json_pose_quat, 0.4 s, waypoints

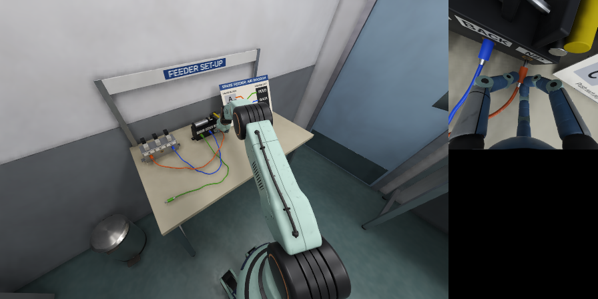R 711 -294 47, 51 -16 -85, -13 -98 11, 7, tips 0 -17 145, 4 7 143, -7 7 143. Base. Camera 38 163 682, 57 -41 -71, -58 -81 0
{"arm": {"position": [0.711, -0.294, 0.047], "rotation": [0.072, 0.959, -0.049, 0.268], "gripper": 0.007, "thumb": [0.000, -0.017, 0.145], "index": [0.004, 0.007, 0.143], "middle": [-0.007, 0.007, 0.143]}, "base": [0.000, 0.000, 0.000]}

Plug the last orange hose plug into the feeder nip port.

{"arm": {"position": [0.719, -0.294, 0.046], "rotation": [0.072, 0.959, -0.048, 0.269], "gripper": 0.006, "thumb": [0.000, 0.003, 0.135], "index": [-0.015, -0.008, 0.127], "middle": [0.012, -0.007, 0.128]}}
